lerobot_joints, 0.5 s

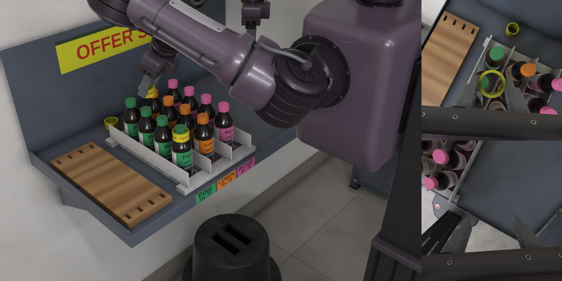R joints 135 31 -120 108 -74 34 -55, 454 -135 247, 0 0 -100, 61 -79 0, 64. L joints 121 27 -117 105 -74 -3 5, 552 144 192, 41 15 -90, 36 -93 0, 39. Torso joints 770. Base. Camera -314 784 743, 59 -58 -56, -71 -70 -2
{"right_j1.pos": 135.1, "right_j2.pos": 30.9, "right_j3.pos": -120.0, "right_j4.pos": 108.2, "right_j5.pos": -74.1, "right_j6.pos": 34.3, "right_j7.pos": -55.4, "right_grip.pos": 58, "left_j1.pos": 121.3, "left_j2.pos": 27.5, "left_j3.pos": -117.2, "left_j4.pos": 105.0, "left_j5.pos": -73.7, "left_j6.pos": -2.6, "left_j7.pos": 5.3, "left_grip.pos": 36, "t1.pos": 770.4, "forward.pos": 0.0, "left.pos": 0.0, "turn_left.pos": 0.0}

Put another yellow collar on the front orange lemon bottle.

{"right_j1.pos": 135.2, "right_j2.pos": 30.8, "right_j3.pos": -120.0, "right_j4.pos": 108.1, "right_j5.pos": -74.1, "right_j6.pos": 34.4, "right_j7.pos": -55.5, "right_grip.pos": 58, "left_j1.pos": 132.0, "left_j2.pos": 17.1, "left_j3.pos": -118.8, "left_j4.pos": 123.8, "left_j5.pos": -71.5, "left_j6.pos": 4.3, "left_j7.pos": 34.4, "left_grip.pos": 30, "t1.pos": 769.5, "forward.pos": 0.1, "left.pos": -0.2, "turn_left.pos": 0.0}
